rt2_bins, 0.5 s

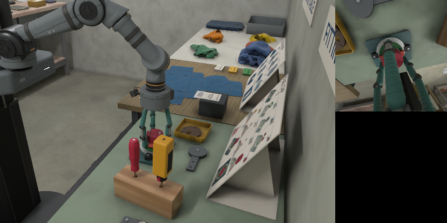R 640 38 54, 0 -1 -100, 50 -87 0, 76. Base. Camera 959 -800 646, -27 84 -47, 95 33 3

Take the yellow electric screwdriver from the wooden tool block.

0 130 124 178 127 127 127 98 128 128 128
